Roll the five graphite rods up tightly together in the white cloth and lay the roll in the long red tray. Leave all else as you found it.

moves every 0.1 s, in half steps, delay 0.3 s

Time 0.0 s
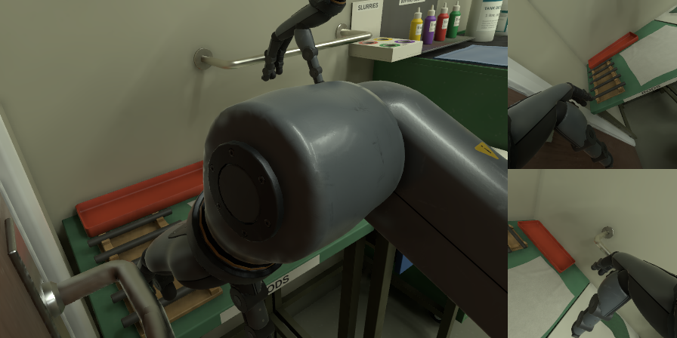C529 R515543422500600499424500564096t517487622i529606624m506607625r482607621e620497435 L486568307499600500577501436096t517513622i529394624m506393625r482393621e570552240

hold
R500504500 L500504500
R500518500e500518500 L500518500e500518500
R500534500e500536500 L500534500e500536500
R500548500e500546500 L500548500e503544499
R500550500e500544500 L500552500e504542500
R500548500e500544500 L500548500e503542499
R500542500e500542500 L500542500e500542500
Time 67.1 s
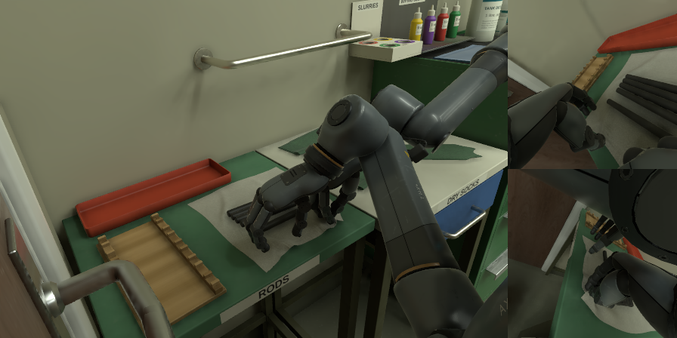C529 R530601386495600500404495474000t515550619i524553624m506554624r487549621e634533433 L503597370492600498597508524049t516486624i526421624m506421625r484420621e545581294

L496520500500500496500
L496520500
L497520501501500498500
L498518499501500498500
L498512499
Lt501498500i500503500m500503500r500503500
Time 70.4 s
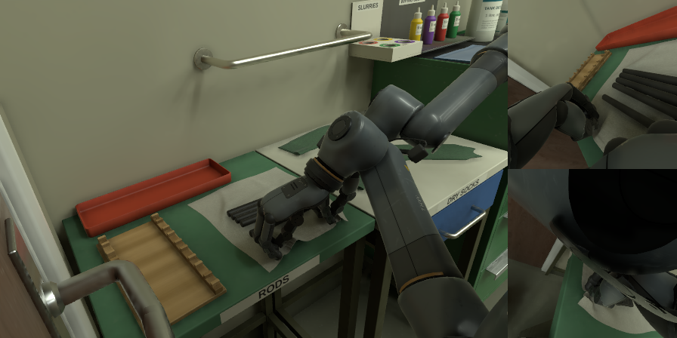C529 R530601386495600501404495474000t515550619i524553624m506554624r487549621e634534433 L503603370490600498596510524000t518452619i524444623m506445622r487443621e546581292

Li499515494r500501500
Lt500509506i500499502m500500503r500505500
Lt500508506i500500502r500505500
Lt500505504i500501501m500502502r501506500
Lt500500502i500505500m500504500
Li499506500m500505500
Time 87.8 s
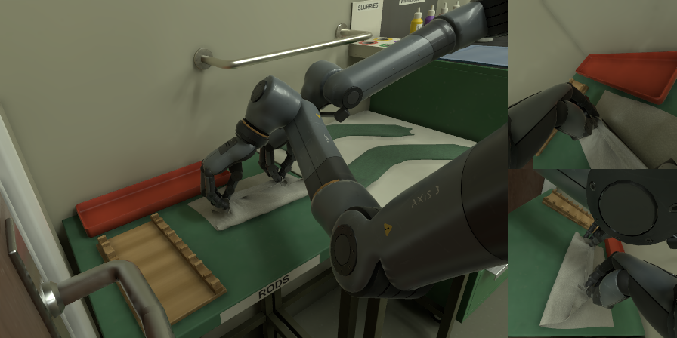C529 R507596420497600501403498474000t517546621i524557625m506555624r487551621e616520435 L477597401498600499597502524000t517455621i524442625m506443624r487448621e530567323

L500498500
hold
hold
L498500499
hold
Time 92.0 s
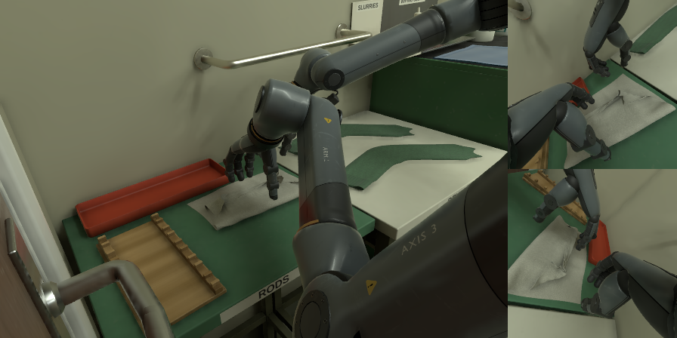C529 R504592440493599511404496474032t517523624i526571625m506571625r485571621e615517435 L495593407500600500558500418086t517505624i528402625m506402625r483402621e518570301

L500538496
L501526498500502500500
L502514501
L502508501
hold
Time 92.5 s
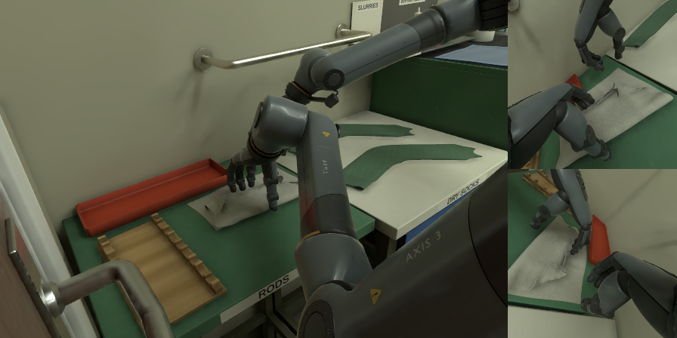C529 R504592440493599511404496474032t517523624i526571625m506571625r485571621e615517435 L495600406500600500555500416086t517505624i528402625m506402625r483402621e519571298

hold
hold
hold
hold
L501498498
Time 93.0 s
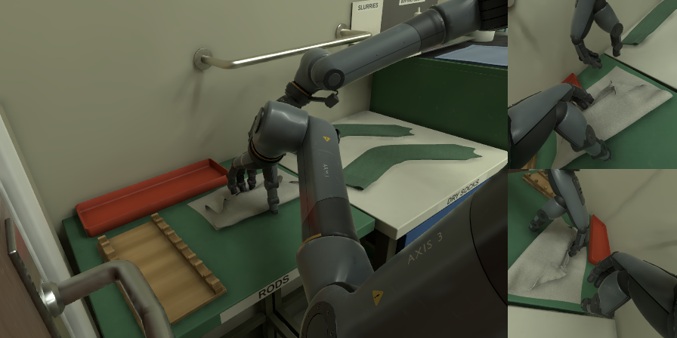C529 R504592440493599511404496474032t517523624i526571625m506571625r485571621e615517435 L495601406500600500555500416086t517505624i528402625m506402625r483402621e519571298

hold
hold
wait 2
L500498500502500501500i500501500r500504500
L500498500503500502500t500494501i500504501m500502500r501507500
L501500498503500502500t500499500i500502500r500502500
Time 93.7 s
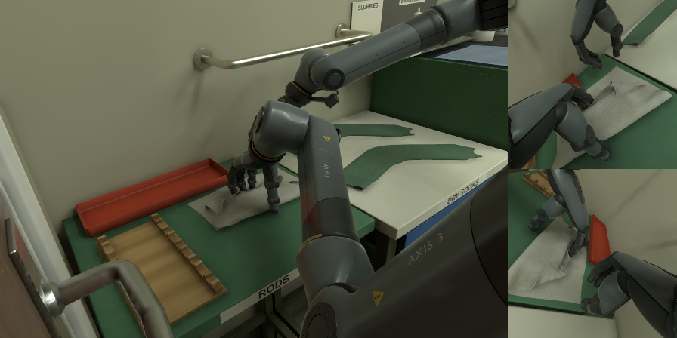C529 R504592440493599511404496474032t517523624i526571625m506571625r485571621e615517435 L495601406500600500555500416086t517505624i528402625m506402625r483402621e519571298

L501500498t500497500i500504500m500505500r500503500
L501500498502500501500t500499499m500505500
Lt500498499i500504500m500505500r500504500
Lt500497500i500503500
L501498498t500496500i500504500m500504500r500504500
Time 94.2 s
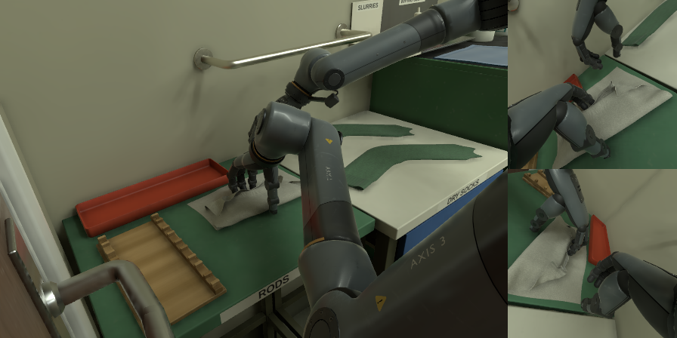C529 R504592440493599511404496474032t517523624i526571625m506571625r485571621e615517435 L495601406499600502555502416080t517502624i528406625m506405625r483406621e520572297

L502498497t500495500
L502500497i500504500m500504500r500504500
L502500497t500496500m500503500
L505500496t500490500i500506500m500503500r500505500
L504500493t501476498i499513499m500507499e495498492
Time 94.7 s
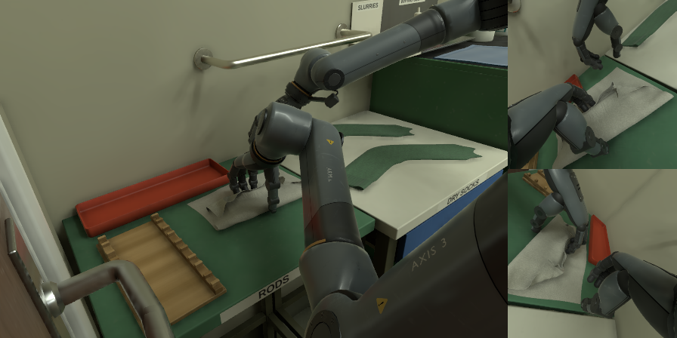C529 R504592440493599511404496474032t517523624i526571625m506571625r485571621e615517435 L495601405498600502554503416070t517497624i527411625m506411625r484412621e520572296

L504502493t502463494i498521498m500512498r500504500
Lt502470495i499519499r500504500
Lt502480496i499516499m500512499r501508500
Lt501494499i499511499m500509500r501512500
Lt501499500i499509499m500506501r501510500
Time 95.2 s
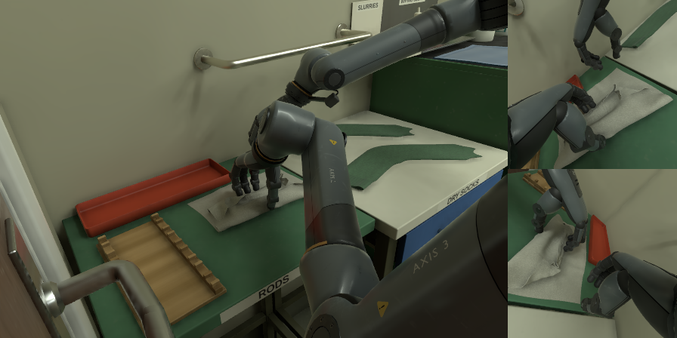C529 R504592440493599511404496474032t517523624i526571625m506571625r485571621e615517435 L496599405498600503554504416051t516483623i527418624m506415624r484417621e519571295

Lt500503501i499507499m500502501r501507500
Lm500501501r500505500
Lt500502501i499506500
Lt500502501i500504500
Lr500501500
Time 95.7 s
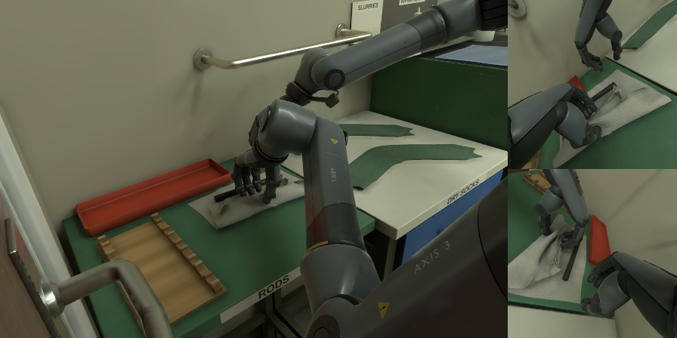C529 R504592440493599511404496474032t517523624i526571625m506571625r485571621e615517435 L496599405498600504555504416029t517473622i526426624m506429624r485431621e519572295

Lt501501500r500501500
Lt501501500
Li500503500r500501500
Lt500501500
L499514497
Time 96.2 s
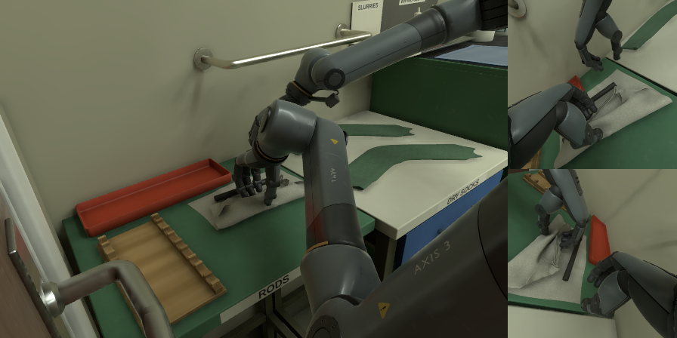C529 R504592440493599511404496474032t517523624i526571625m506571625r485571621e615517435 L496599405498600504555504416031t516476623i526427624m506430624r486434621e519572295

L499510497i500502500m500499500r500498500
L499504497t500501500i500501500m500498500r500495500
L499496497t500502500i500500501m500497500r499493500
L499488497i500500501r499494500
L499476502i500501500
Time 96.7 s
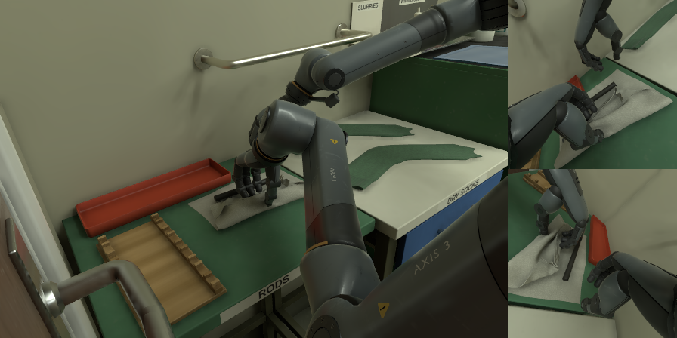C529 R504592440493599511404496474032t517523624i526571625m506571625r485571621e615517435 L496599405498600504555504416033t517477623i526427624m506430624r486435621e519572295

L498468503i500500499
L496468507
L495474509t500502500i500497500m500498500r500498500
L495482509t500508500i501492500m500492500r499492500
L494490510t500513500i501487500m500487500r499487500
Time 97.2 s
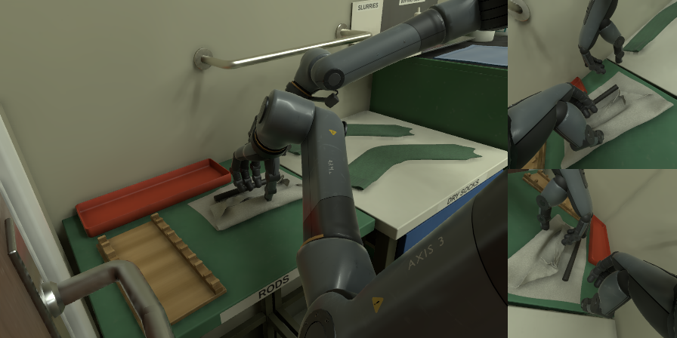C529 R504592440493599511404496474032t517523624i526571625m506571625r485571621e615517435 L496594405498600502555503416036t517479623i526427625m506427624r485427621e518570297

L494496510498500499500t500517500i501484500m500484500r499485500
L494496510t500518500i502483500m500483500r499484500
L491496511497500498500t501515501i502484500m500482500r499486500
L491498511t500516498i501488499m500484500r499484500
L495498509498500499500t500510498
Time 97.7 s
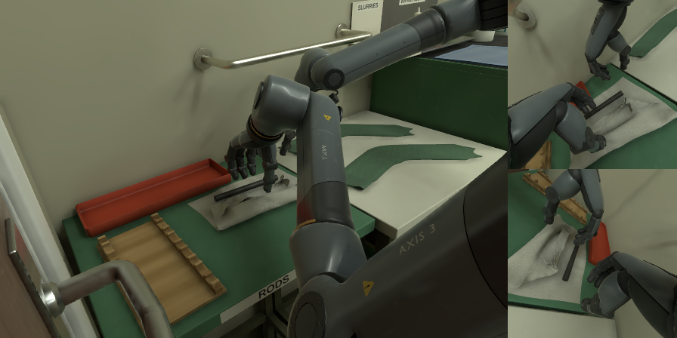C529 R504592440493599511404496474032t517523624i526571625m506571625r485571621e615517435 L495590407499600502555502416061t517491623i527414625m506415624r484414621e517569300

Li500496499
hold
hold
hold
hold
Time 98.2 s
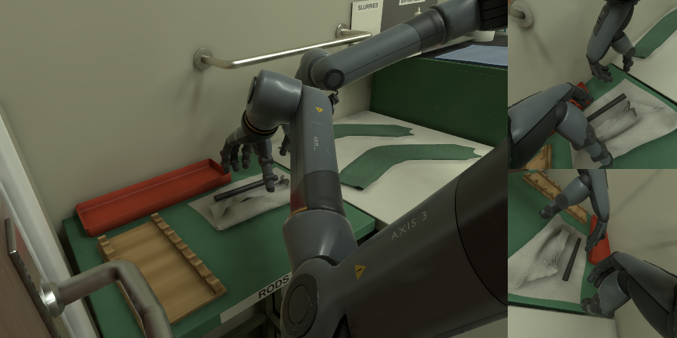C529 R504592440493599511404496474032t517523624i526571625m506571625r485571621e615517435 L493590409500600500555500416096t517512622i529396624m506393625r482394621e516568303

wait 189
L496510507488502493500
L494518513476504485500
L494520513480504487500
L498522508488502493500
L501522503
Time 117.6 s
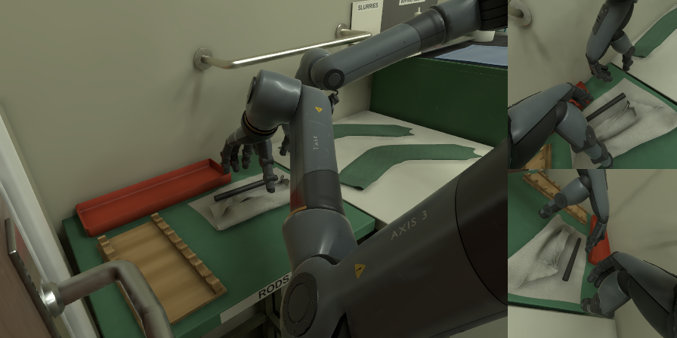C529 R504592440493599511404496474032t517523624i526571625m506571625r485571621e615517435 L493591409502600497554496416096t517513622i529394624m506393625r482393621e515567305

L501522498
L501520498
L501514498
L504508493
L507502488
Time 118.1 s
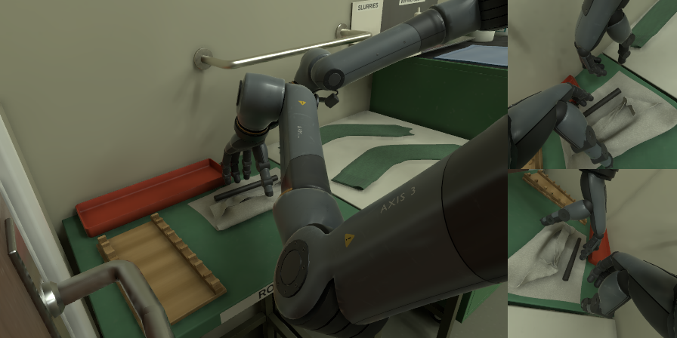C529 R504592440493599511404496474032t517523624i526571625m506571625r485571621e615517435 L492596411508599486552484416096t517513622i529394624m506393625r482393621e515565311

L507500485
L506500487
L507500488
L509500489
L510498487
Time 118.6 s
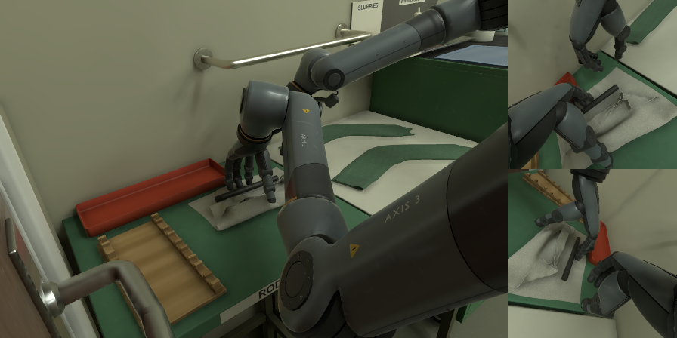C529 R504592440493599511404496474032t517523624i526571625m506571625r485571621e615517435 L494598409508599486552484416096t517513622i529394624m506393625r482393621e516566307

L508500486
L508500486
L508500486
L508500486
L507500488
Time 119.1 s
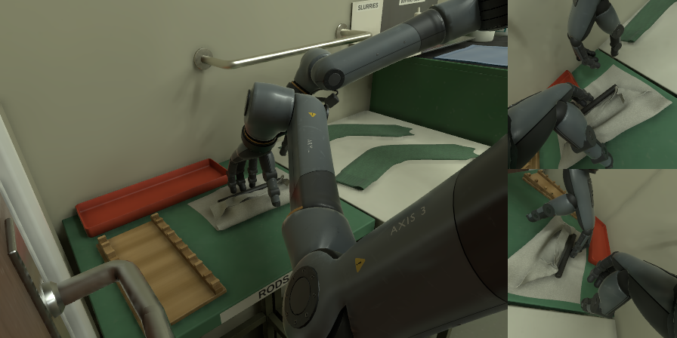C529 R504592440493599511404496474032t517523624i526571625m506571625r485571621e615517435 L496599405508599486552484416096t517513622i529394624m506393625r482393621e517568304

L505500491
hold
hold
hold
hold
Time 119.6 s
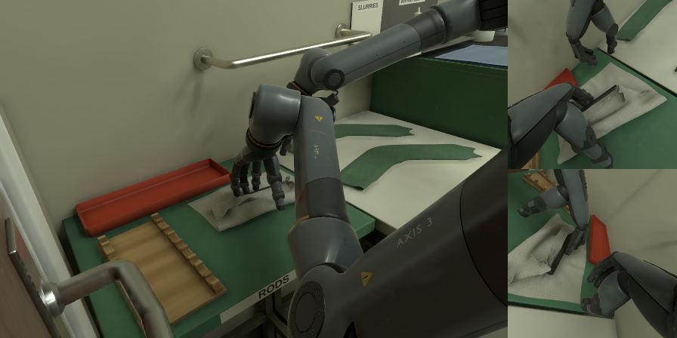C529 R504592440493599511404496474032t517523624i526571625m506571625r485571621e615517435 L498598403508599486552484416096t517513622i529394624m506393624r482393621e517569302

hold
hold
hold
hold
hold
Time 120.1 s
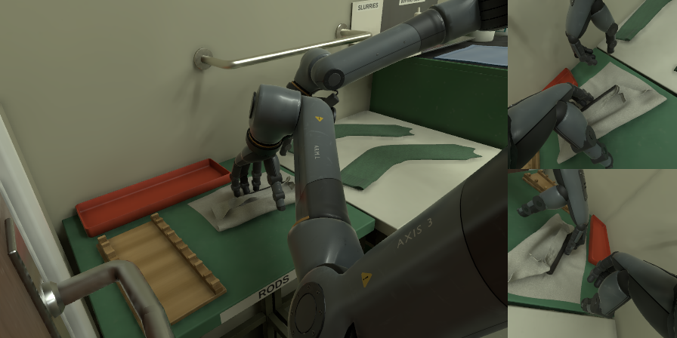C529 R504592440493599511404496474032t517523624i526571625m506571625r485571621e615517435 L498599402508599486552484416096t517513622i529394624m506393624r482393621e517569302

hold
hold
hold
hold
hold
